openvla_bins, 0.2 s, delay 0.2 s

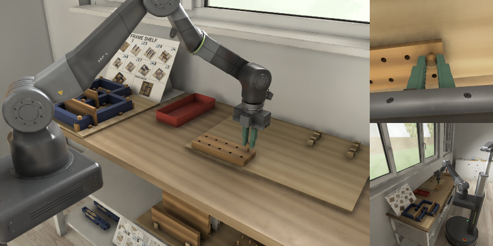R 211 65 1088, 0 89 45, 77 29 -57, 15. Base. Camera 609, 0 -90 -44

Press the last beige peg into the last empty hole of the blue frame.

126 101 115 128 128 128 1 128 128 128
